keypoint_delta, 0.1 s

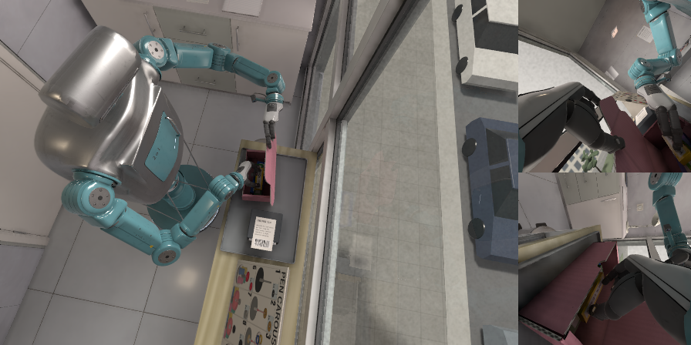R 23 1020 341, 64 77 -6, 9 0 100, 30, tips 14 16 125, 15 78 125, 6 43 74. L 66 876 429, 8 65 -75, 15 74 66, 44, tips 17 -6 125, 15 -87 125, 6 -44 74. Base. Camera 1082, 3 94 33, 100 -3 0

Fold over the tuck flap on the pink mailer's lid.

R500502500499500500499500500t501500500i501501500m500500499 L483507501531488495519497502t498498500i501503500m500500498 B500500500
